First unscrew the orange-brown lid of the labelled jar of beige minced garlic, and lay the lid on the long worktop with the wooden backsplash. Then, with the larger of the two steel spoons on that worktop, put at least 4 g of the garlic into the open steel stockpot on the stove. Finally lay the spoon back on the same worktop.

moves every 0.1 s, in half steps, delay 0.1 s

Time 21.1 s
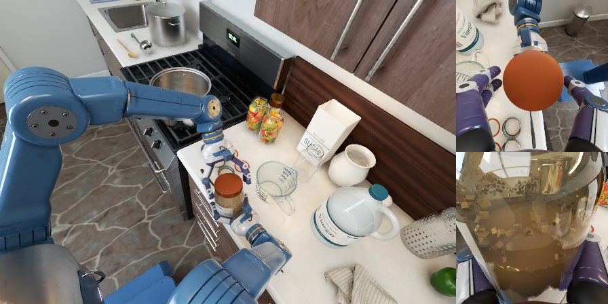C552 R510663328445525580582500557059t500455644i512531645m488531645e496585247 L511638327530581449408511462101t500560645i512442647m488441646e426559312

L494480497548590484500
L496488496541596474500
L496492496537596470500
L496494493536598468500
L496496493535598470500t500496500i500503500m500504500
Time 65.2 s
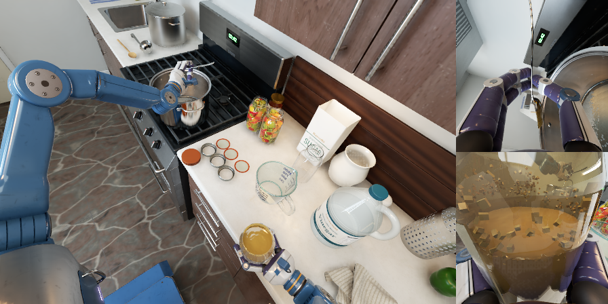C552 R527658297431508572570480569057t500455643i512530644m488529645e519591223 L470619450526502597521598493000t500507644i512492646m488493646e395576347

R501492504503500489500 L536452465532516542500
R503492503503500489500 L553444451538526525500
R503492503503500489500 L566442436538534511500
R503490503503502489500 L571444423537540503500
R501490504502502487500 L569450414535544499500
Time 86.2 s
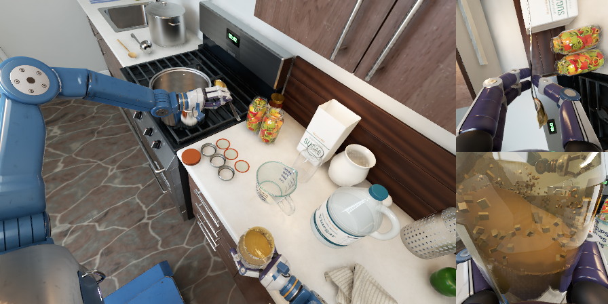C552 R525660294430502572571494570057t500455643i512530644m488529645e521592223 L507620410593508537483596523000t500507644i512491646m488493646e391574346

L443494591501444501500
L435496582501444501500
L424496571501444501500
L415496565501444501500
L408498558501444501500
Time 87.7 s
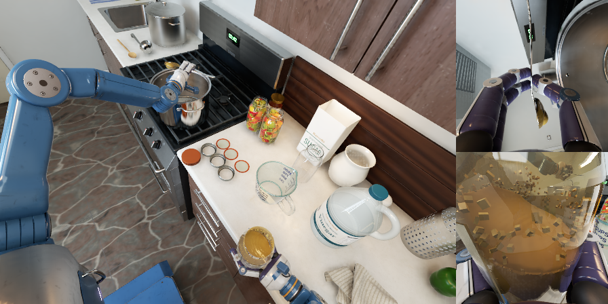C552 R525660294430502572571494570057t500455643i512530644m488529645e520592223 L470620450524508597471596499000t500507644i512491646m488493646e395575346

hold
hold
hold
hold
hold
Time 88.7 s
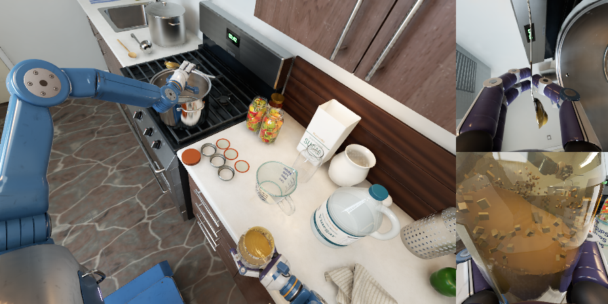C552 R525660294430502572571494570057t500455643i512530644m488529645e521592223 L470620450524508597471596499000t500507644i512491646m488493646e395575346

hold
hold
hold
hold
hold
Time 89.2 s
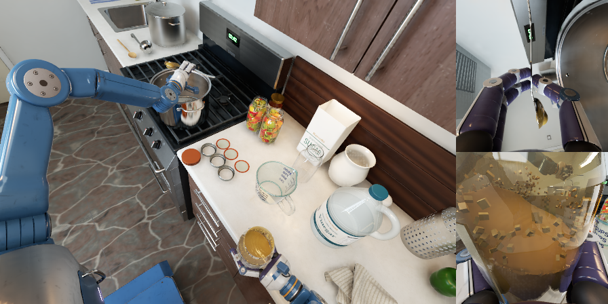C552 R525660294430502572571494570057t500455643i512530644m488529645e521592223 L470620450524508597471596499000t500507644i512491646m488493646e395575346

Lt500490495i500508497m500508496
hold
hold
hold
hold
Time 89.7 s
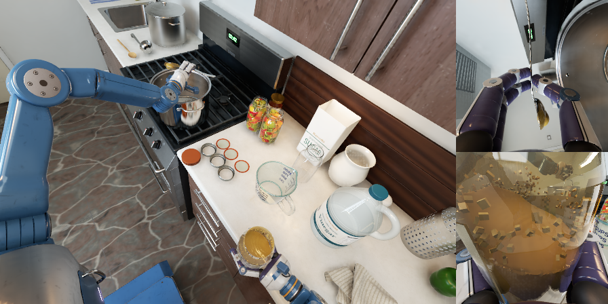C552 R525660294430502572571494570057t500455643i512530644m488529645e521592223 L469620450524508597471596499000t500507644i512491646m488494646e395575346

hold
hold
hold
hold
hold
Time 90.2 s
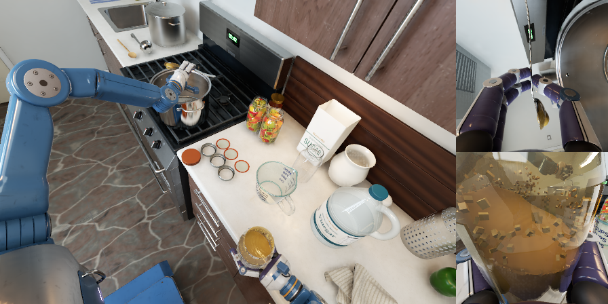C552 R525660294430502572571494570057t500455643i512530644m488529645e521592223 L469620450524508597471596499000t500507644i512491646m488494646e395575346

hold
hold
L490496498499498490500
L490498498495496477500
L490500498489494457500m500507497
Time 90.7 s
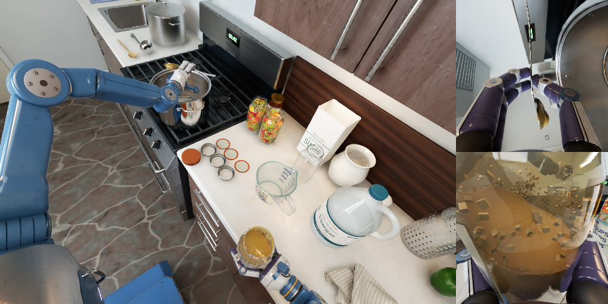C552 R525660294430502572571494570057t500455643i512530644m488529645e521592223 L469620450524508597475597498000t500507644i512491646m488494646e395575346

L490502498486492442500
L489502497484490432500
L489504497481490429500
L492504497481490429500
L492504497482490426500
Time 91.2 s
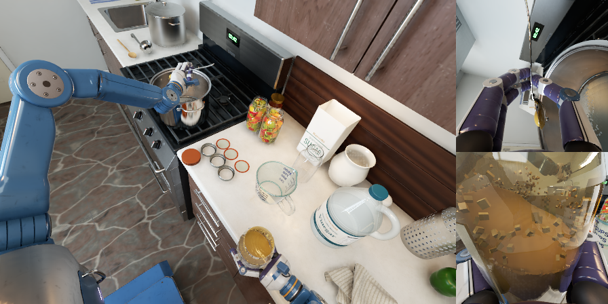C552 R525660294430502572571494570057t500455643i512530644m488529645e521592223 L469622450522509597529594484000t500507644i512491646m488494646e397575346

L492502497483490428500
L490502498483490428500
L490502498482490426500
L490504498481490429500
L489504497483490433500
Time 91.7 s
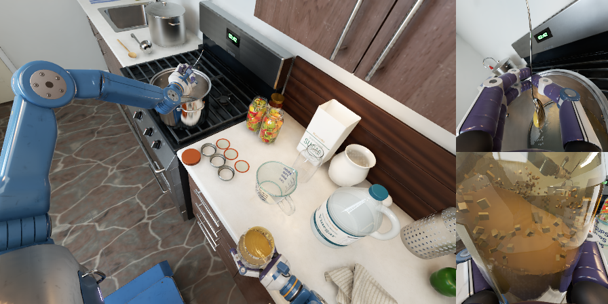C552 R525660294430502572571494570057t500455643i512530644m488529645e521592223 L469623450521512597581554476000t500507644i512491646m488493646e398575346

L489502497484490440500
L492500497489494457500
L492498497495496474500
hold
hold
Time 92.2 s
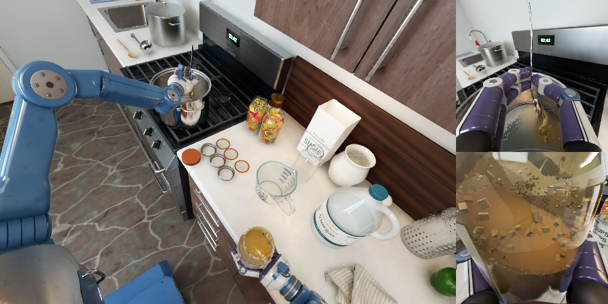C552 R525660294430502572571494570057t500455643i512530644m488529645e521592223 L469625450521513597596517477000t500507644i512491646m488493646e398575346

L490496498
hold
hold
hold
hold
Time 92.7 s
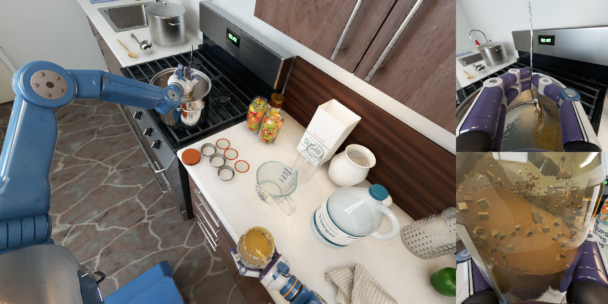C552 R525660294430502572571494570057t500455643i512530644m488529645e521592223 L469625450521513597596517477000t500507644i512491646m488493646e398575346

hold
hold
hold
hold
hold
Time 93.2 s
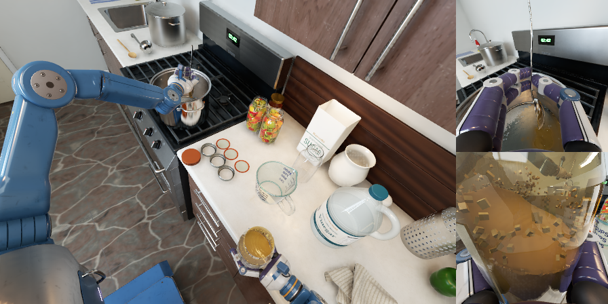C552 R525660294430502572571494570057t500455643i512530644m488529645e521592223 L469625450521513597596517477000t500507644i512491646m488493646e398575346

hold
hold
hold
hold
hold
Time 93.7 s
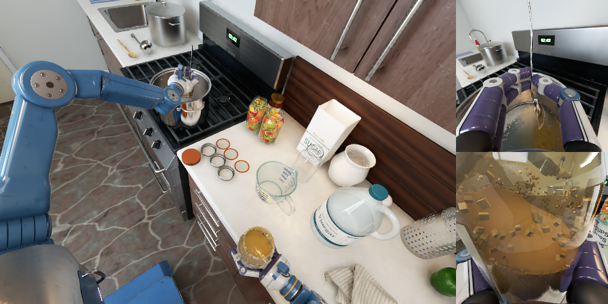C552 R525660294430502572571494570057t500455643i512530644m488529645e521592223 L469624450521513597596517477000t500507644i512491646m488493646e398575346

hold
hold
hold
hold
hold
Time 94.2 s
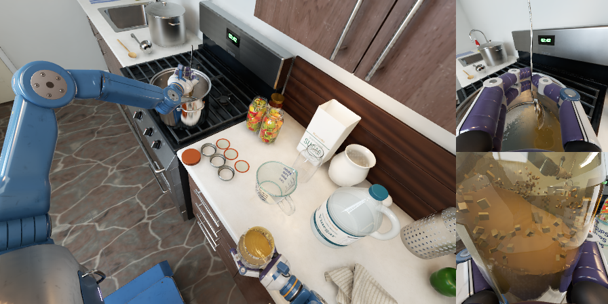C552 R525660294430502572571494570057t500455643i512530644m488529645e521592223 L469625450521513597596517477000t500507644i512491646m488493646e398575346

hold
hold
hold
hold
hold
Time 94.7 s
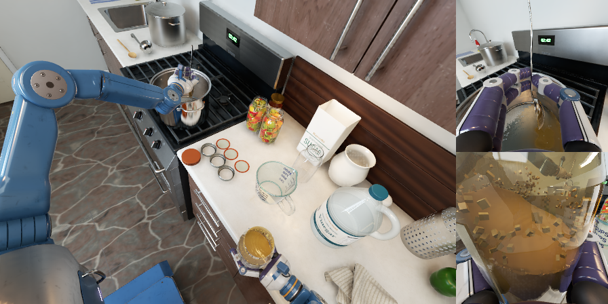C552 R525660294430502572571494570057t500455643i512530644m488529645e521592223 L469625450521513597596517477000t500507644i512491646m488493646e398575346

hold
hold
hold
hold
hold
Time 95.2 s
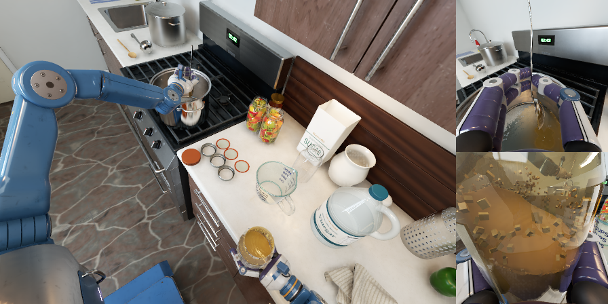C552 R525660294430502572571494570057t500455643i512530644m488529645e521592223 L469625450521513597596517477000t500507644i512491646m488493646e398575346

hold
hold
hold
hold
hold
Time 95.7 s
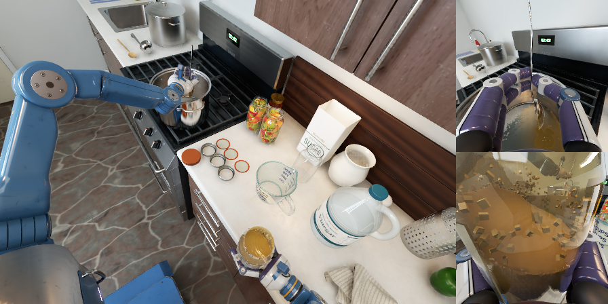C552 R525660294430502572571494570057t500455643i512530644m488529645e521592223 L469625450521513597596517477000t500507644i512491646m488493646e398575346

hold
hold
hold
hold
hold
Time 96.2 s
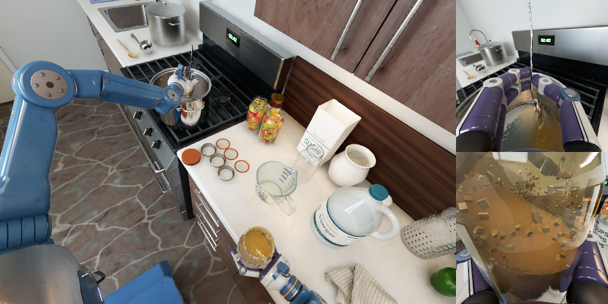C552 R525660294430502572571494570057t500455643i512530644m488529645e521592223 L469625450521513597596517477000t500507644i512491646m488493646e398575346

hold
hold
hold
hold
hold
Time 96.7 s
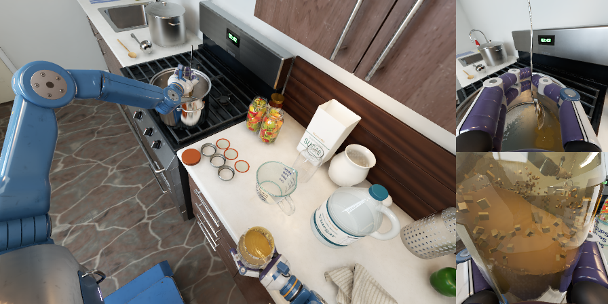C552 R525660294430502572571494570057t500455643i512530644m488529645e521592223 L469625450521513597596517477000t500507644i512491646m488493646e398575346

hold
hold
hold
hold
hold
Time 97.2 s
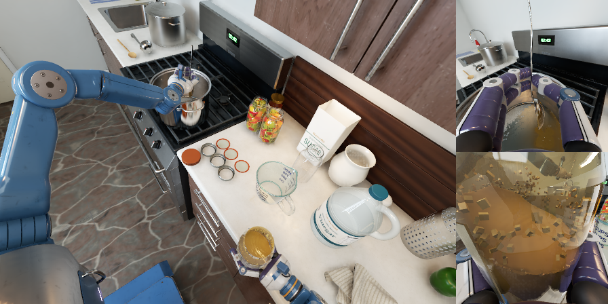C552 R525660294430502572571494570057t500455643i512530644m488529645e521592223 L469625450521513597596517477000t500507644i512491646m488493646e398575346

hold
hold
hold
hold
hold
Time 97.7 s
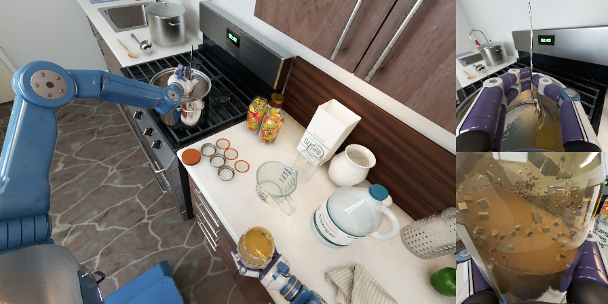C552 R525660294430502572571494570057t500455643i512530644m488529645e521592223 L469625450521513597596517477000t500507644i512491646m488493646e398575346

hold
hold
hold
hold
hold
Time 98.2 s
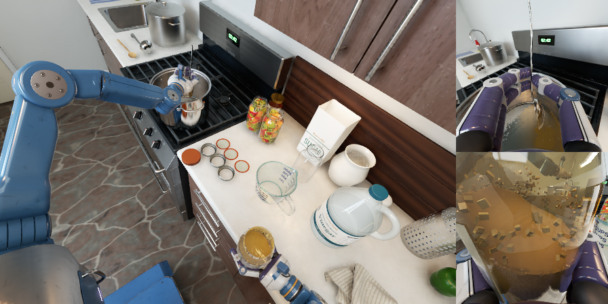C552 R525660294430502572571494570057t500455643i512530644m488529645e521592223 L469625450521513597596517477000t500507644i512491646m488493646e398575346

hold
hold
hold
hold
hold
